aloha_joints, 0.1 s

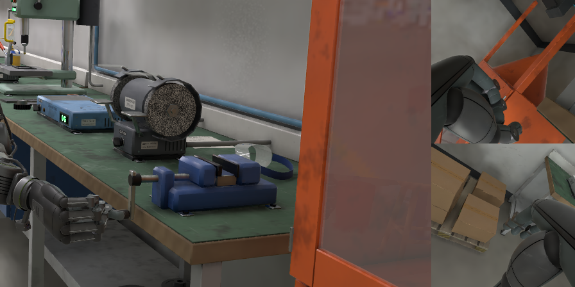R joints 25 43 93 -140 80 -170, 688 -496 945, 0 0 -100, 100 0 0, 114, tips 18 -13 147, 25 124 148, 5 125 149, -15 125 145, -33 123 122. L joints -6 12 101 -61 -49 -31, 517 560 833, 15 99 3, -94 13 32, 0, tips 24 -31 148, 23 -37 107, 6 -39 106, -10 -36 101, -23 -39 94. Torso joints 785. Camera 1780 270 1212, -92 35 -17, 34 94 6
[-0.107, 0.207, 1.761, -1.059, -0.851, -0.548, 0.00, 0.024, -0.031, 0.148, 0.023, -0.037, 0.107, 0.006, -0.039, 0.106, -0.010, -0.036, 0.101, -0.023, -0.039, 0.094, 0.432, 0.756, 1.632, -2.449, 1.388, -2.974, 1.00, 0.018, -0.013, 0.147, 0.025, 0.124, 0.148, 0.005, 0.125, 0.149, -0.015, 0.125, 0.145, -0.033, 0.123, 0.122, 0.785]

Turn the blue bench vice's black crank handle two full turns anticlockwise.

[-0.124, 0.166, 1.708, -1.279, -0.797, -0.572, 0.00, 0.024, -0.031, 0.148, 0.023, -0.036, 0.108, 0.006, -0.039, 0.106, -0.011, -0.037, 0.102, -0.021, -0.039, 0.094, 0.432, 0.757, 1.632, -2.449, 1.388, -2.974, 1.00, 0.018, -0.013, 0.147, 0.025, 0.124, 0.148, 0.005, 0.125, 0.149, -0.015, 0.125, 0.145, -0.033, 0.123, 0.122, 0.785]
